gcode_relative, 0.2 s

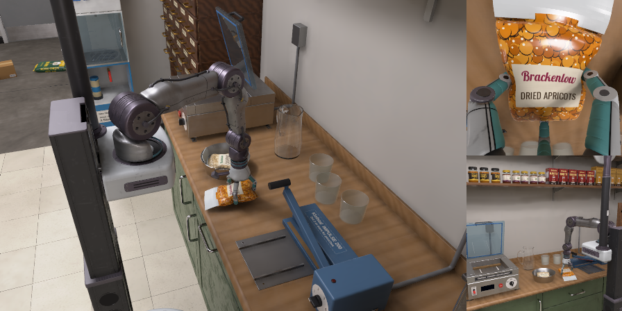R 397 123 35, 5 1 -100, 61 79 4, 85, tips 0 -49 124, 49 28 124, -37 21 123. Camera 0 -934 939, 28 79 -55, 94 -33 0

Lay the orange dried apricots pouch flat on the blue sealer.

G91 G1 X-5.2 Y-14.5 Z31.6 A1.4 B-2.3 C-7.6 S66.2
M100 (thumb) 0.0 2.6 -0.4
M100 (index) -2.6 -1.8 -0.7
M100 (middle) 2.3 -0.8 -0.8
